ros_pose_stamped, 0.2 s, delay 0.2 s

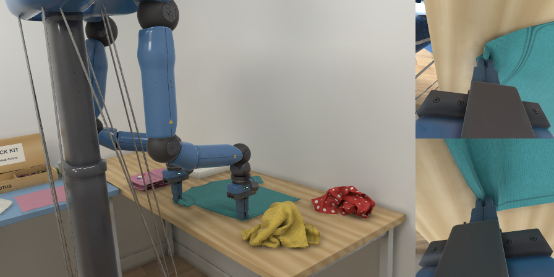R 358 -188 816, -1 1 -100, 100 0 -1, 5. L 277 124 823, 0 0 -100, 100 1 0, 5. Base. Camera -458 -1184 1368, 56 81 -20, 81 -58 -7
right_pose: {position: {x: 0.3576, y: -0.1884, z: 0.8164}, orientation: {x: -0.706, y: -0.708, z: 0.001, w: 0.005}}
right_gripper: {position: 0.0052}
left_pose: {position: {x: 0.2768, y: 0.1240, z: 0.8227}, orientation: {x: -0.704, y: -0.710, z: 0.001, w: 0.001}}
left_gripper: {position: 0.0050}
base: {forward: 0.0000, left: 0.0000, turn_left: 0.000}

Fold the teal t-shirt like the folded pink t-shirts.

right_pose: {position: {x: 0.3639, y: -0.1890, z: 0.8333}, orientation: {x: -0.706, y: -0.708, z: 0.016, w: 0.019}}
right_gripper: {position: 0.0066}
left_pose: {position: {x: 0.2971, y: 0.1234, z: 0.8626}, orientation: {x: -0.704, y: -0.710, z: 0.001, w: 0.002}}
left_gripper: {position: 0.0066}
base: {forward: -0.0001, left: 0.0000, turn_left: 0.000}
